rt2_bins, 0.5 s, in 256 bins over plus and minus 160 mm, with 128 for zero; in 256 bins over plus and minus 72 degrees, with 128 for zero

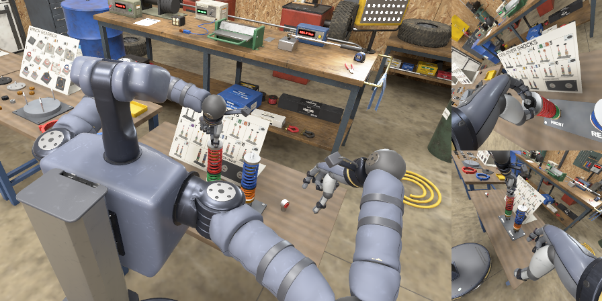R 260 -402 1122, -17 28 -94, 87 50 0, 48, tips 15 4 124, 15 90 125, 6 44 74, -10 40 66, -22 39 60. L 484 -30 1036, 0 0 -100, -88 -48 0, 25, tips 15 -26 124, 23 -67 125, 6 -66 124, -10 -40 63, -21 -39 57. Base. Camera -372 -400 1687, 75 29 -60, 39 -92 5

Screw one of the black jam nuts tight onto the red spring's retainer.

0 128 128 128 128 128 128 128 128 128 128 128 128 128 128 128 128 128 128 128 128 128 128 128 128 128 128 128 28 229 128 127 128 128 129 128 128 130 128 128 128 124 128 128 125 128 128 128
